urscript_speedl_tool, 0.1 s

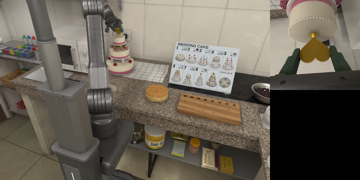R -128 423 1482, 24 71 66, -94 0 35, 57. Base. Camera 743, 0 54 84, 100 1 0

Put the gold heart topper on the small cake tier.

speedl(in_tool([0.000, 0.000, 0.000, 0.00, 0.00, 0.00]), a=5)
rq_move(84)
set_base([0.000, 0.000, 0.00])
